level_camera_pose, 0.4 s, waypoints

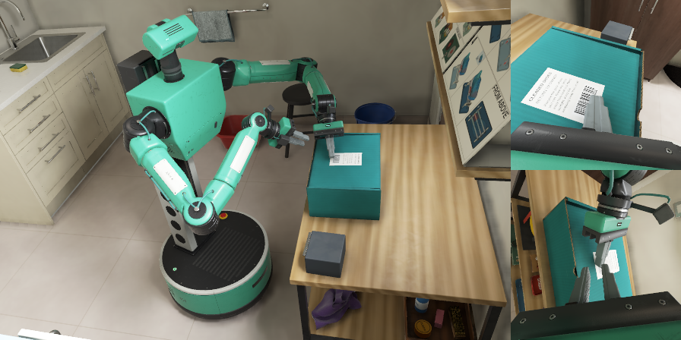R 56 895 1310, 79 57 21, 60 -79 -13, 19. L 156 966 1302, 0 58 -81, -100 5 4, 0. Base. Camera 1116, -8 61 79, 99 13 0
R514724578579557521560421487019 L539742576500558419400505504000 B500500500

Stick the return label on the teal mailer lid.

R507718570579558521561422487080 L540737577500560420400504504040
